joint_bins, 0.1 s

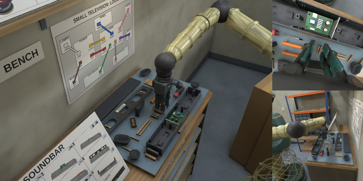R joints 111 46 69 113 102 79 -95, 678 -163 107, -1 1 -100, 37 93 1, 27. Torso joints 571. Base. Camera 631 727 897, 15 -77 -62, -98 -18 -1

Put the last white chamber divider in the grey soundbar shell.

127 129 127 124 128 128 123 67 128 128 128 128
